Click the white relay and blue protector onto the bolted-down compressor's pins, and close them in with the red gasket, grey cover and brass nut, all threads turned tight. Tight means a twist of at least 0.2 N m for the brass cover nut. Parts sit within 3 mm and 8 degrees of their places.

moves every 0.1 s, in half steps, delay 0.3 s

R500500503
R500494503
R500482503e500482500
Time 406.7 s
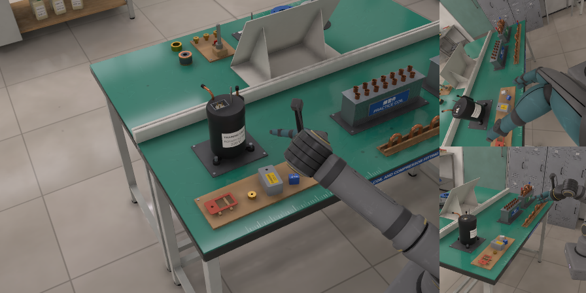C541 R524667450451542577585542532081t513490603i518589604m503590605e584676369

R502464504e500464500
R502448504e499450502
R500440503e499446504
R500442503e499448504
R500448503e499450502
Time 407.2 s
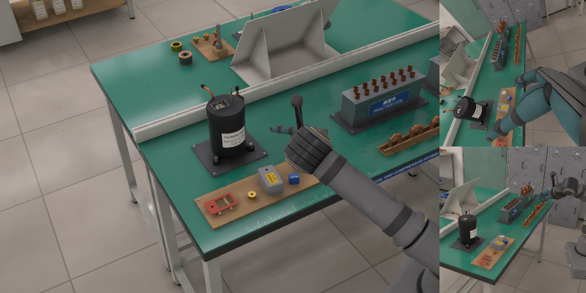C541 R524664450451541577585542532081t513490603i518589604m503590605e584673369

R502450504e500452500
R500454503e500452500
R500464503e501456496
R500480503e502470494
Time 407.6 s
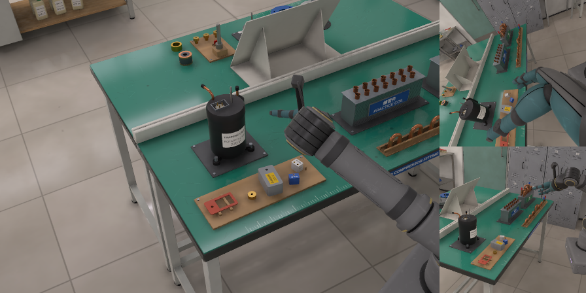C541 R524654449451541577585542532081t513490603i518589604m503590605e583664370

hold
hold
hold
hold
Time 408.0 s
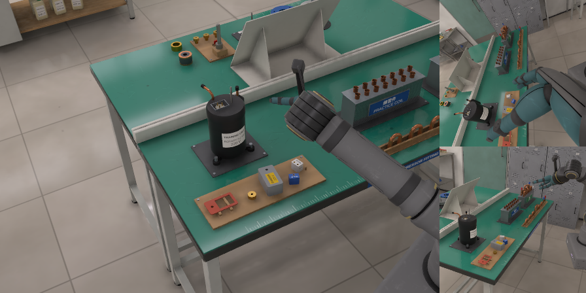C541 R524648450451541577585542532081t513490603i518589604m503590605e584656369

Re488512496
Re477524490
Re476526491
hold
hold
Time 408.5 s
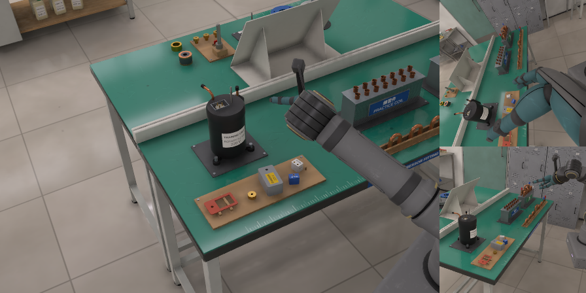C541 R524647449451541577585542532081t513490603i518589604m503590605e583656369

hold
hold
hold
B504502496
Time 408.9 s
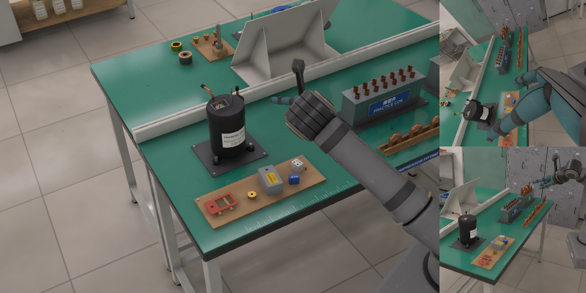C541 R524647449451541577585542532081t513490603i518589604m503590605e580659367

B514507487
B526512476
B538517466
B547521457
B553524451
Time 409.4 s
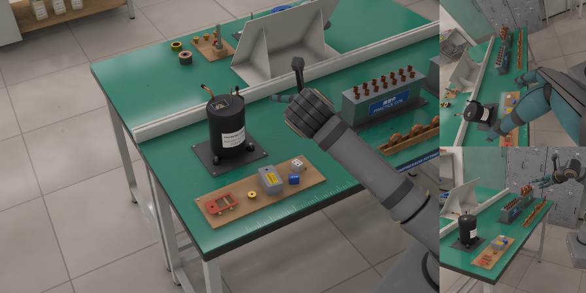C541 R524647451452541578586542530081t513490603i518589604m503590605e577659369

B556525448
B556525448
B554523451
B548521456
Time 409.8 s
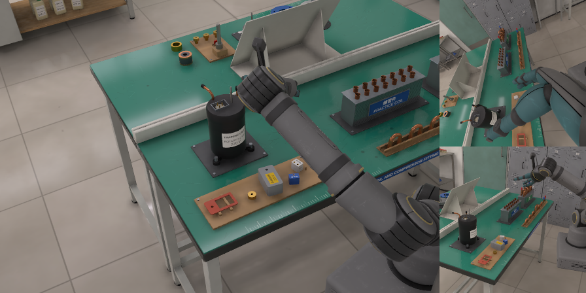C541 R510647471462541583589542520081t513490603i518589604m503590605e554659382

B539517464
B528513474
B515507485
hold
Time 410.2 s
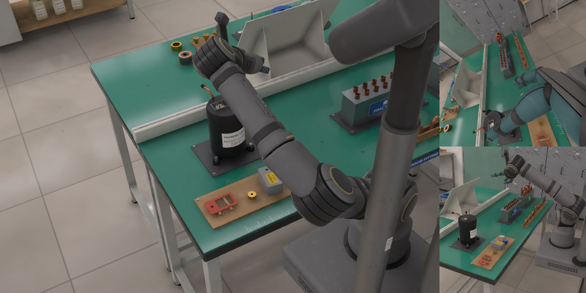C541 R497648496475542587591541506081t513490603i518589604m503590605e529659401

hold
hold
hold
hold
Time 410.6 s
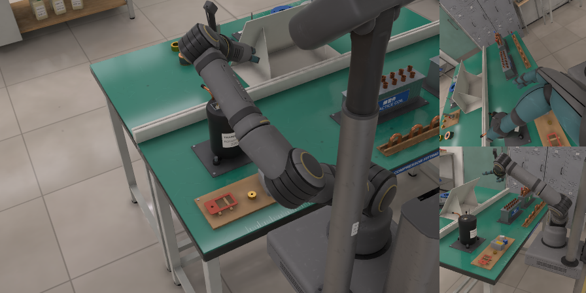C541 R495648506480542589591541501081t513490603i518589604m503590605e521659409

hold
hold
hold
hold
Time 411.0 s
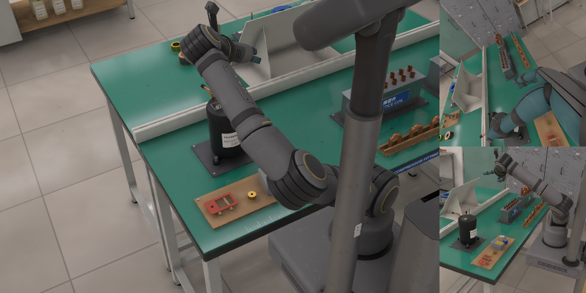C541 R495647505479541589591542502081t513490603i518589604m503590605e521659409

Ri501500500m501500500
Ri502500500m502500500
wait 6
R503500502498498499500
R506498505494496495500
R509498507489492491500
R514498508486488486500
R515498510481482482500
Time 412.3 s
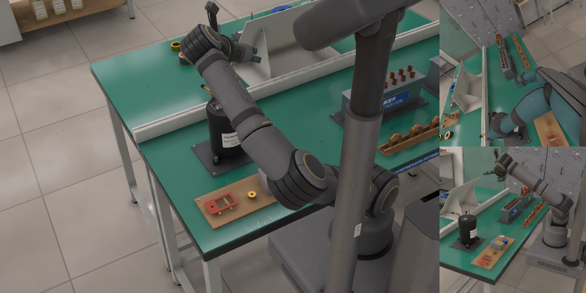C541 R495647505479542588591541502081t513490603i520589604m505590605e521659409

R518498509476478479500
R523500513471472475500
R527502514468468472500
R532504515463462469500e529466518
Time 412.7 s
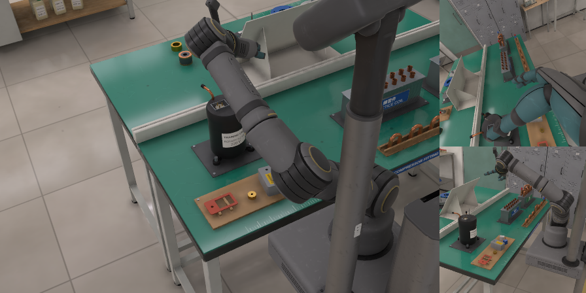C541 R497648506476552582594533506081t513490603i520589604m505590605e523656410

R536506516459456465500
R539508515456450463500
R543512516452444460500
R546516519451438459500e548460540
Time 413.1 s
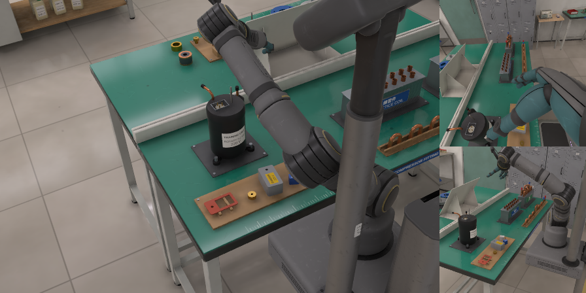C541 R502649507472572564596518521081t513490603i520589604m505590605e528650413

R551520520447432458500e550462547
R554524519444426458500e553462552
R558528520441420459500e558464558
R562532521440412460500e560468563
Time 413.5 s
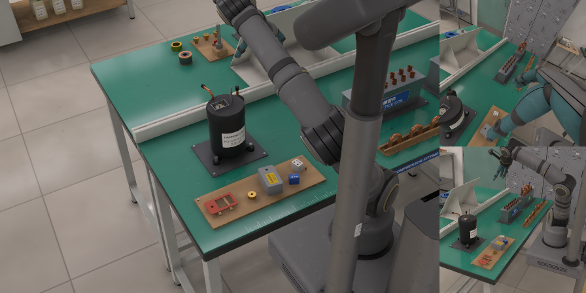C541 R509652509477592530586505550081t513490603i520589604m505590605e536643419

R564536525438406462500e563474569
R566540526436400465500e563478575
R566544529436396468500
R567548532437390471500
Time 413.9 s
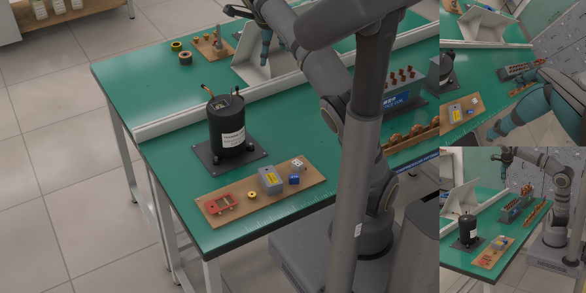C541 R520657511498599488553511584081t513490603i520589604m505590605e546636429

R566554536436386475500
R565560541435382479500
R562566544435380482500
R555570546436378488500
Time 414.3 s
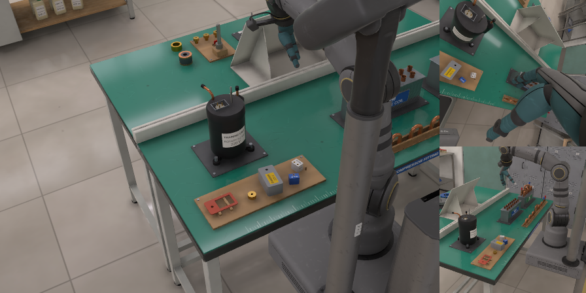C541 R533665515535585461499541591081t513490603i520589604m505590605e557633443

R549576548437378493500
R542582551437378499500
R533590552439378503500
R525594550440380509500
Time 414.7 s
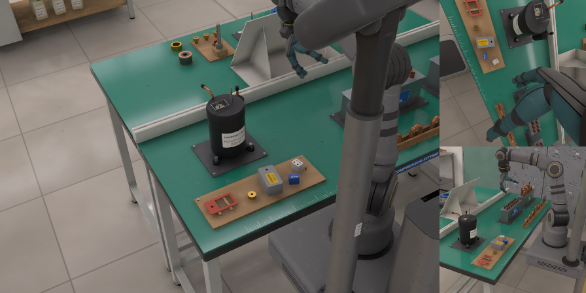C541 R545676523570565471451573547081t513490603i520589604m505590605e566636459

R515600545440382511500e530562582
R509602540442386516500
R501606534444390517500
R493606528446394521500
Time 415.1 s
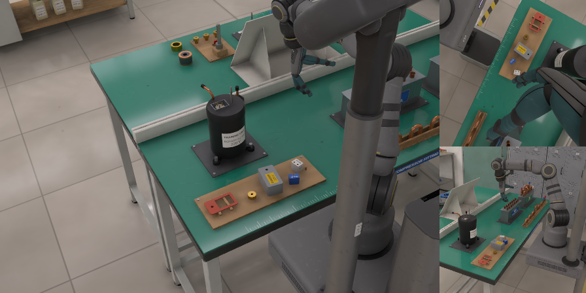C541 R550692533579562505441577474081t513490603i520589604m505590605e572643474

R487606520447400522500
R482602514447406525500e507568549
R479598507452412526500e505568545
R477594500455418525500e505566539
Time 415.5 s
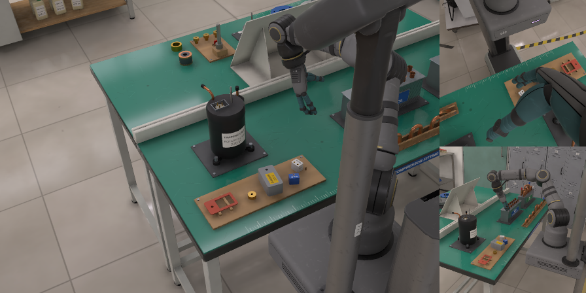C541 R550711540559575528472552420081t513490603i520589604m505590605e575655487

R477588494457424525500e501562534
R477580490460432525500e498556529
R477572487463438524500e497552523
R480564484466446521500e496546518
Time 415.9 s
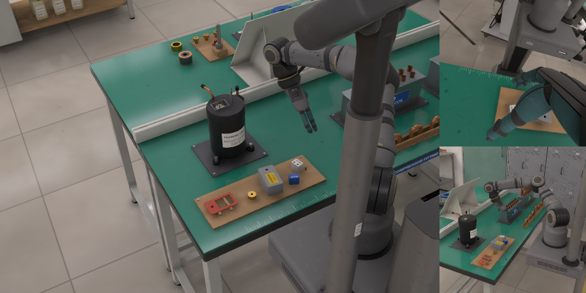C541 R545729541531591527515524404081t513490603i520589604m505590605e576667496

R482556484471454518500e496542515
R484546485475462516500
R487538487480468512500
R490528490484476510500
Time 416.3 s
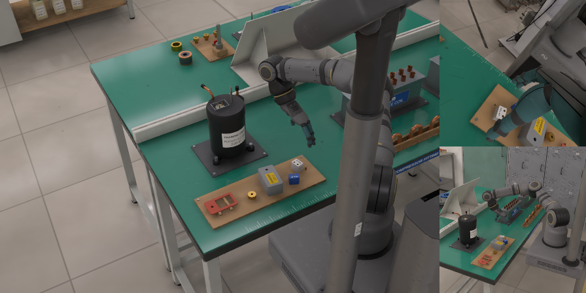C541 R541743538510599513548506413081t513490603i520589604m505590605e576677500

R493520492489484507500
R497510495493492505500
R498504499498496503500
hold
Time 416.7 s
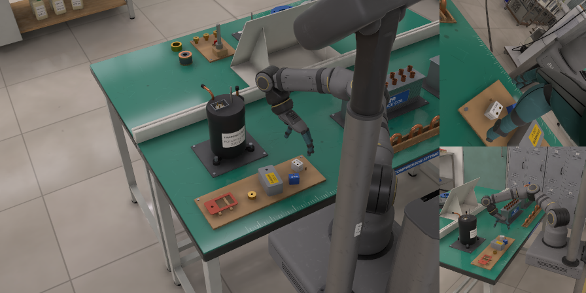C541 R538749535502600502563500423081t513490603i520589604m505590605e574682502

hold
R500500497t500501500i500496501m500498500
R500502497t500507501i500490501m500493500
R500504497t500512501i500486501m500488500
R500506497t500515501i500488500m500488500
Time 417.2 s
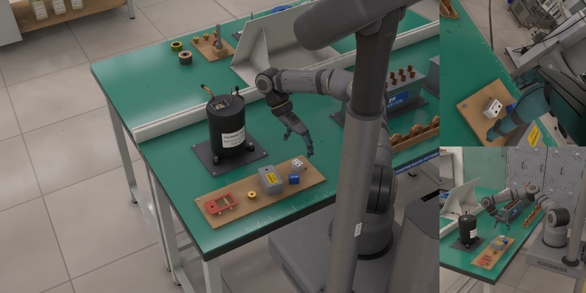C541 R538750535500600500566500424081t513490603i520589604m505590605e574683502

R500506497t500513500i500489500m500488500
R501506496t500510500i500496500m500489500
R502506497i500496500m500495500
R502506497t500501500i501500500
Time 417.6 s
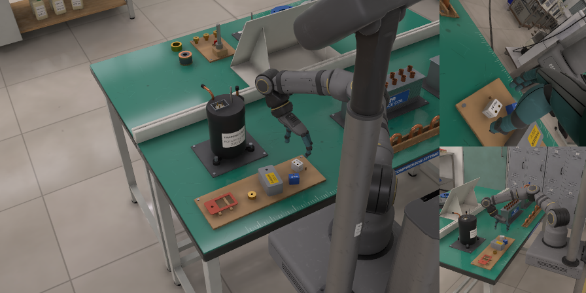C541 R537751534500600500566500424064t513501605i520575606m505579605e575683502

R500506497t500512499i500493499m500495499
R500504497t500501500i500498500m500498500
R500504497t501512499i499494500m500494499
R500506497t500496500i500502500m500501500
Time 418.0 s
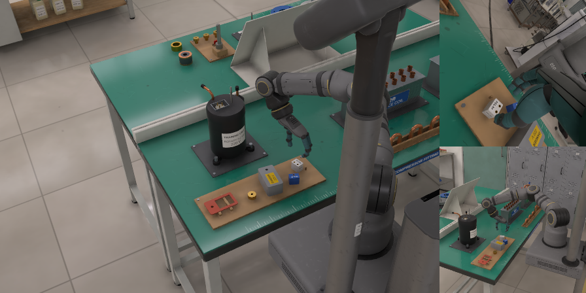C541 R538752533500600500565500424048t513510605i520570606m505570605e575684502

R500506497m500501500
R501510496
R499530494500502500500
R501550493t500501500i500498500m500498500e501528506
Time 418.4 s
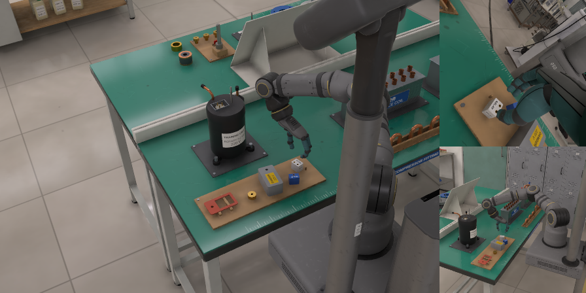C541 R538753533500600500565500424035t513518604i520565605m505566605e575684502

R501558496t500509499i500496500m500497500e497534508
R501550498t500502500i500498500m500498500e499528504
R500530500t501510499i500495500m500495500e498518503
Rt500497500i501500500m500500501
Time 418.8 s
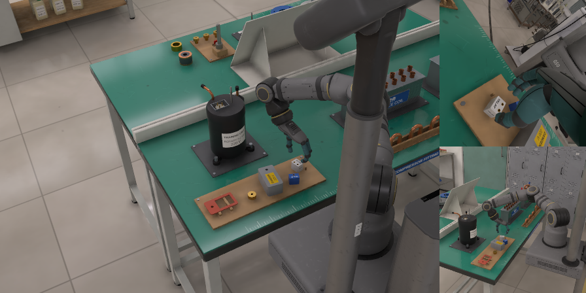C541 R537758532500600500565500424043t513512604i520568605m505567605e575686503

Ri500501500m500501500
R500500500i500502500m500502500
Rt500497501
Rt500502500i500497500m500497500
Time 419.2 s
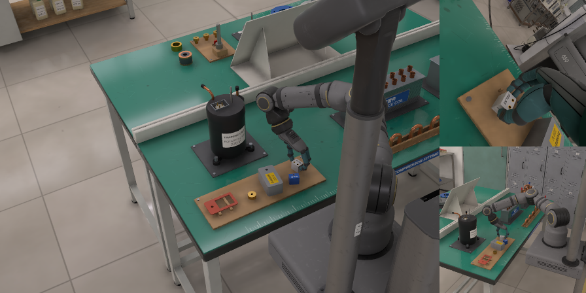C541 R538765532500600500565500424032t513519604i520563605m505563605e575690504

Rt500505500i500495500m500495500
Rt500505500
Rt500504500i500495500m500495500
Rt500503500i500495500m500495500
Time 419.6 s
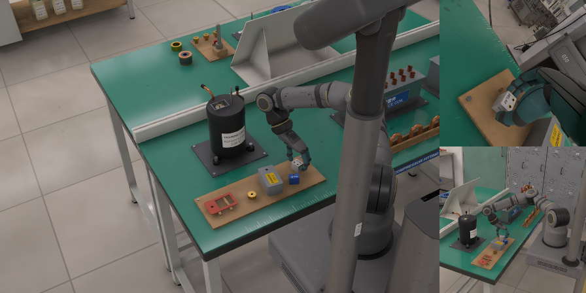C541 R537765532500600500565500424036t513515604i520564605m505564605e575690504

Rt500503500m500495500
Rt500501500i499500500m500499500
Rt500506499i500499499m500499499
Rt501510498i500497499m500497498
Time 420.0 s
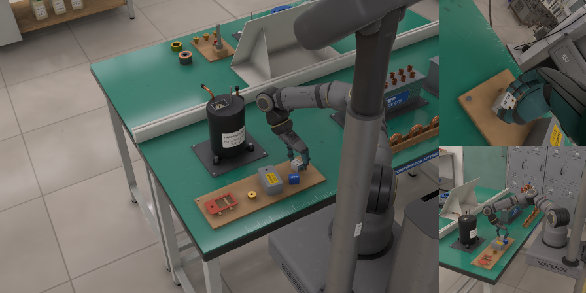C541 R537765532500600500565500424027t513518604i520558605m505558605e575690504

Rt501511497i500495499m500496498
Rm500495498
Ri499494499
Rt500510498
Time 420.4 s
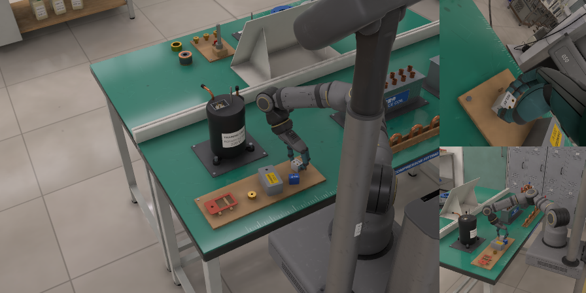C541 R537765532500600500565500424026t513520604i520558605m505558605e575690504

hold
hold
R500478500500504500500
R500456500500508500500
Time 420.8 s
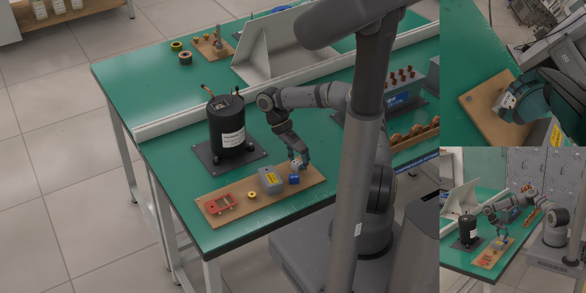C541 R537765532500600500565500424026t513520604i520558605m505558605e575690504

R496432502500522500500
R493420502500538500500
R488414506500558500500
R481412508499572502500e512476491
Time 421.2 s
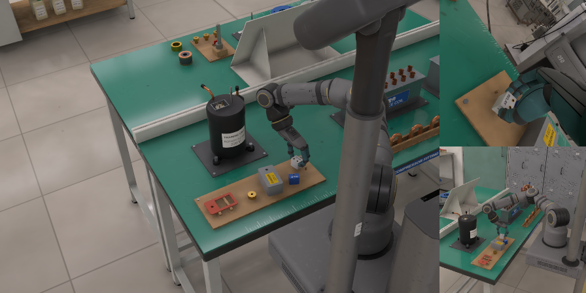C541 R537760532500600500562500422025t512520604i520558605m505558605e575688503

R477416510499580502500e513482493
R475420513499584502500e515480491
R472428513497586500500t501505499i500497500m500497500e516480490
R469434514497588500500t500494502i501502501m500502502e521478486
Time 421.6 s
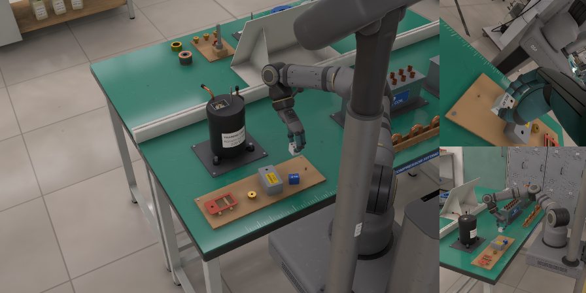C541 R535745533499600500531500405019t513524603i520555605m505556604e577683502

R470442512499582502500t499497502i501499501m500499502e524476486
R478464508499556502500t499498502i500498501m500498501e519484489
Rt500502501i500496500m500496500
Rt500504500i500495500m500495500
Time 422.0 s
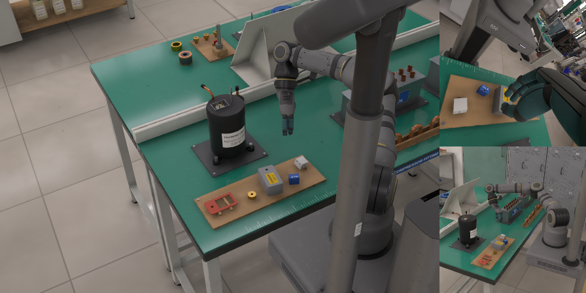C541 R529732535499600500478500402013t513528603i520553605m505554604e580679500

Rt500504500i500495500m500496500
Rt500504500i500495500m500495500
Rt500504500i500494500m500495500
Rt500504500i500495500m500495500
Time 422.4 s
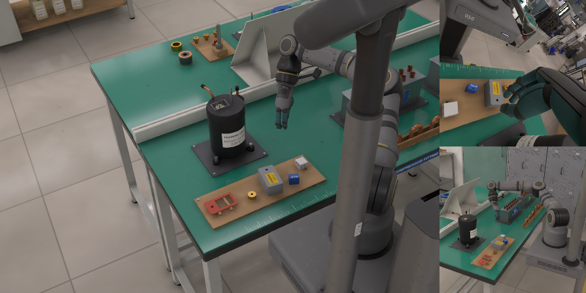C541 R527729535499600500461499408008t513529604i520549605m505550605e582677499

R500490500t500494500i500508500m500507500
R502472501500502500500t500487500i500514500m500514500
R513466500500510500500t500482500i500518500m500519500
R535482497500522500500t500486500i500516499m500514500
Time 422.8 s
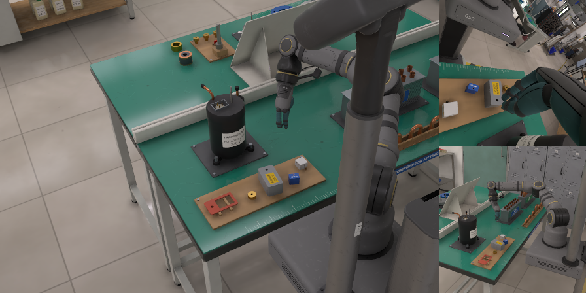C541 R527729535499600500461499408000t513533604i520543606m505544605e582677499

R551514494500536500500
R555550495498552499500t500496500
R547576496500562497500
R538592497500566497500
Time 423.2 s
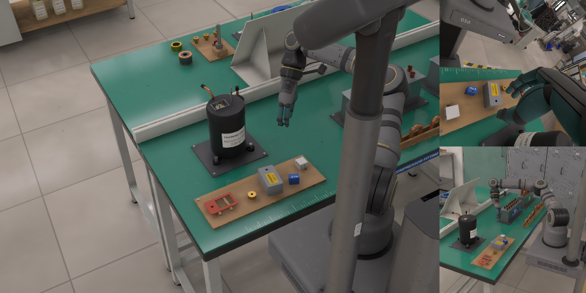C541 R531725535499600500454499411034t513516605i520562605m505563605e584675497

R528594497500562500500
R520592498500554500500
R511582499500540500500e531526486
R506570499500524500500
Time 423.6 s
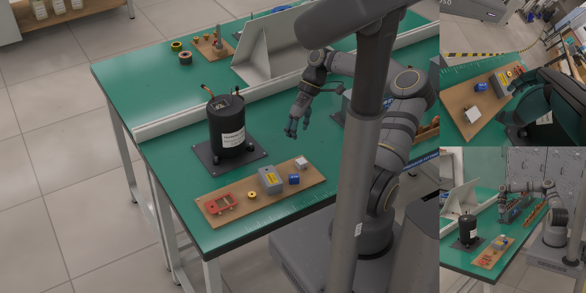C541 R539739535500600500424500434039t513514605i520565605m505565605e597675491

R502550501
R500528500
hold
hold
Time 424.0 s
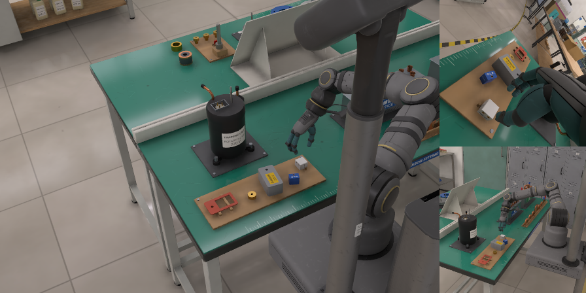C541 R541753534500600500411500453039t513514605i520565605m505565605e603679488

hold
R500514500
R500528500501502498500
R500540500
R500540500
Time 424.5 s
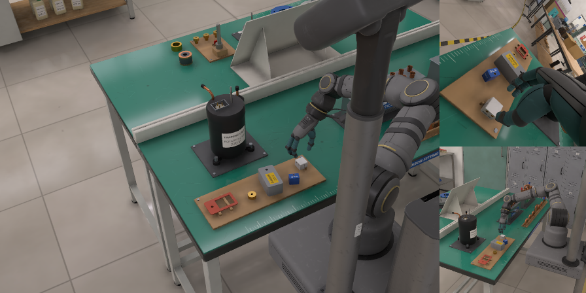C541 R541755534500600500411500454039t513514605i520565605m505565605e603681489

R500536500
R500530500
R500524500
R500518500
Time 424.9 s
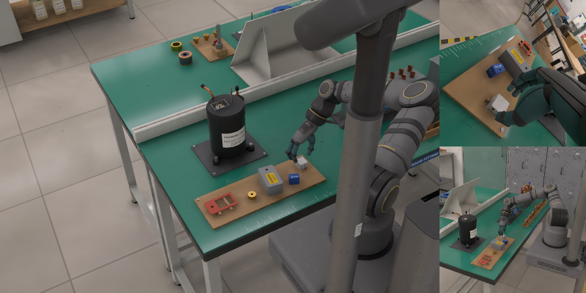C541 R541761534500600500411500455039t513514605i520565605m505565605e603683490

hold
hold
hold
Rt500506500i500495500m500495500
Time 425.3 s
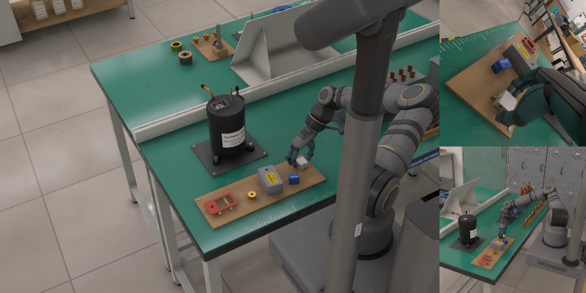C541 R541766534500600500411500455039t513514605i520565605m505565605e603685491

hold
Rt500506500m500495500
Rt500505500i500496500m500495500
Rt500504500i500496500m500495500
Rt500504500m500495500
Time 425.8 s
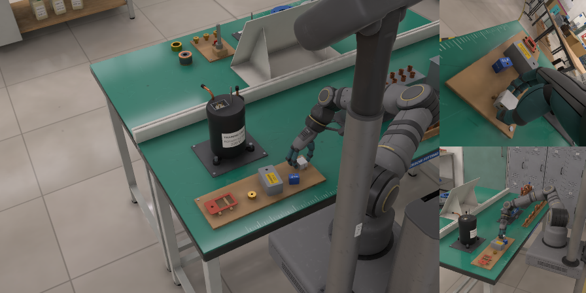C541 R541767534500600500411500455032t513517605i520562605m505561605e603686491

Rt500499500i500496501m500501500
Rt500503499i499500500m500499499
Rt500508498i499499499m500497498
Rt501512497i499497499m500494498
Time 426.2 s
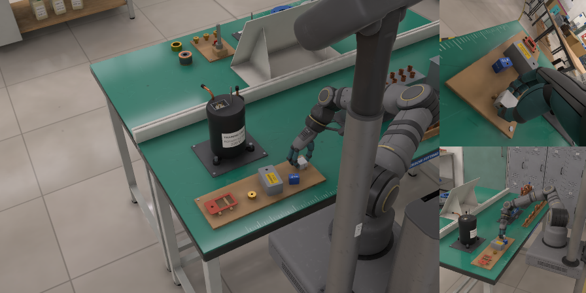C541 R541767534500600500411500455025t513521605i520558605m505557606e603686491

Rt501512497i500496499
hold
Ri500495499
Rt500510498
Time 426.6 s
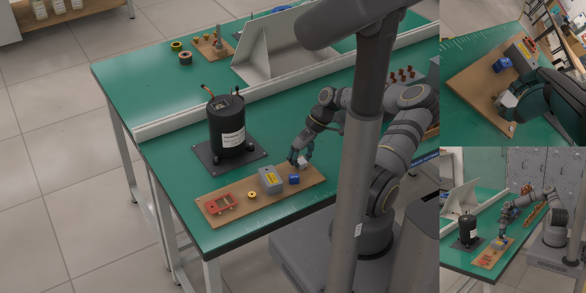C541 R541767534500600500411500455023t513522604i520558605m506557605e603686491

Rm499494498
hold
R500492500500502500500
R500478500502508501500
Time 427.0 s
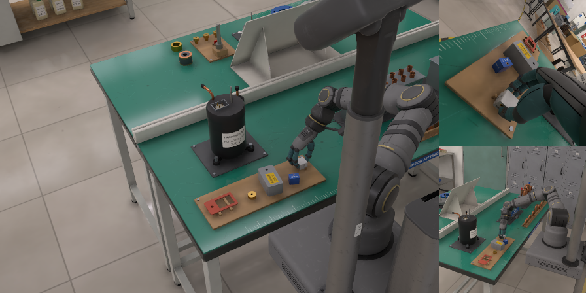C541 R541767534500600500411500455023t513522604i520558605m506557605e603686491

R496468502500522503500
R490468503500542503500
R482476504500560503500
R473486502502576501500
